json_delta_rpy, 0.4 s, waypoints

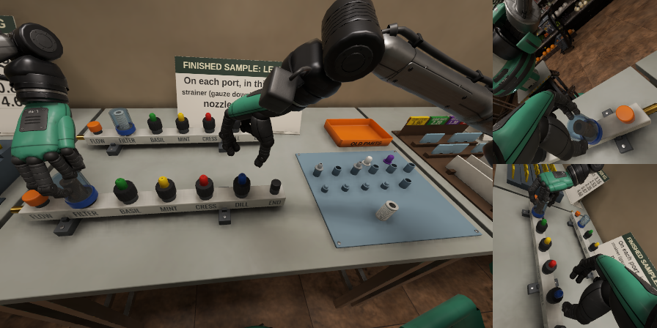R 401 -125 177, -1 0 -100, 82 57 -1, 42, tips 15 18 124, 24 75 125, 7 75 125, -10 40 66, -21 39 59. L 483 203 121, 0 0 -100, 99 -11 0, 43, tips 15 -16 125, 24 -75 126, 6 -74 125, -10 -40 66, -21 -39 60. Base. Head -19 36. Camera 149 -29 408, 67 -26 -69, -32 -95 5

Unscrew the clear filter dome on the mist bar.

{"right": {"position": {"x": -0.1, "y": 0.0, "z": 0.0}, "thumb": {"thumb_x": 0.1, "thumb_y": -0.2, "thumb_z": 0.0}, "index": {"index_x": 0.0, "index_y": -0.3, "index_z": 0.1}, "middle": {"middle_x": 0.0, "middle_y": 0.2, "middle_z": 0.1}, "ring": {"ring_x": -0.2, "ring_y": 0.4, "ring_z": 0.4}, "little": {"little_x": 0.4, "little_y": 0.0, "little_z": 0.0}}, "left": {"position": {"x": -0.5, "y": 0.4, "z": -0.4}, "rotation": {"roll": 0.1, "pitch": 0.0, "yaw": 24.5}, "grip": 0.26, "thumb": {"thumb_x": 5.1, "thumb_y": -45.5, "thumb_z": -17.1}, "index": {"index_x": -2.2, "index_y": 19.5, "index_z": -5.2}, "middle": {"middle_x": -1.0, "middle_y": 18.3, "middle_z": -7.4}, "ring": {"ring_x": 0.0, "ring_y": 0.0, "ring_z": -3.8}, "little": {"little_x": 0.9, "little_y": -0.9, "little_z": -4.1}}}
